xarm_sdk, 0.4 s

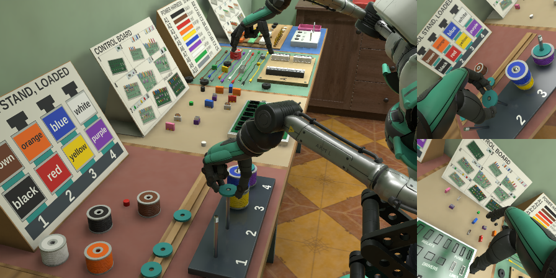R 553 -302 1027, -1 0 -100, 100 -1 -1, 96, tips 15 -12 123, 23 106 124, 6 106 125, -10 40 67, -21 39 60. L 464 315 923, 1 1 -100, -94 34 -1, 32, tips 15 -21 124, 24 -69 125, 6 -68 125, -10 -43 56, -22 -42 51. Base. Camera 279 1048 1436, 26 -84 -47, -96 -30 0
right.set_servo_cartesian([552.5, -302.2, 1027.0, -179.7, -0.1, 89.6])
right.set_gripper_position(850)
right.move_thumb(15.0, -12.3, 123.0)
right.move_index(23.3, 105.5, 124.3)
right.move_middle(6.1, 106.3, 125.3)
right.move_ring(-10.0, 40.2, 66.5)
right.move_little(-21.0, 38.7, 59.9)
left.set_servo_cartesian([463.9, 315.4, 922.6, -179.6, 0.5, -109.6])
left.set_gripper_position(287)
left.move_thumb(15.0, -21.3, 124.2)
left.move_index(24.3, -68.9, 125.3)
left.move_middle(5.7, -68.5, 125.3)
left.move_ring(-10.1, -43.3, 55.7)
left.move_little(-22.0, -41.9, 51.0)
base.move(0.0, 0.0, 0.0)

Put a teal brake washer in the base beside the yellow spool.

right.set_servo_cartesian([552.7, -302.4, 1026.9, -179.7, -0.1, 89.6])
right.move_thumb(14.9, -12.0, 123.1)
right.move_index(23.1, 105.6, 124.3)
right.move_middle(5.9, 106.3, 125.3)
right.move_ring(-10.1, 40.5, 66.4)
right.move_little(-20.7, 38.6, 60.0)
left.set_servo_cartesian([464.2, 315.3, 914.1, -179.6, 0.5, -109.6])
left.set_gripper_position(158)
left.move_thumb(15.5, -33.8, 121.6)
left.move_index(23.4, -62.2, 123.9)
left.move_middle(5.6, -62.6, 123.5)
left.move_ring(-10.2, -43.6, 55.5)
left.move_little(-21.6, -41.9, 51.0)
base.move(0.0, 0.1, 0.0)
